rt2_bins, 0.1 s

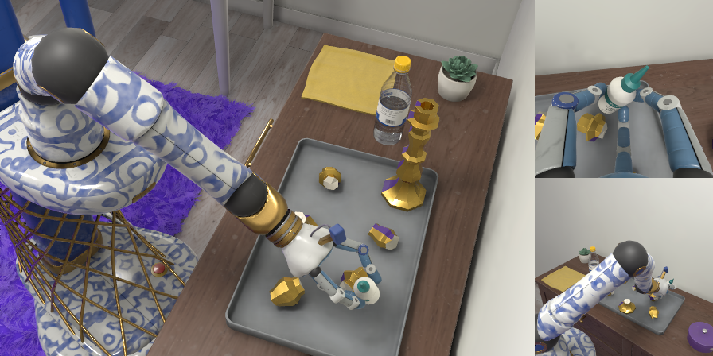R 705 108 912, 82 20 -54, -6 -90 -42, 33, tips 0 -36 149, 16 10 147, -17 9 147. Base. Camera 939 -371 1835, -42 47 -77, 74 67 0

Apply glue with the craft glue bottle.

0 136 123 120 106 126 128 222 128 128 128 128 128 128 128 128 128 128 128 128
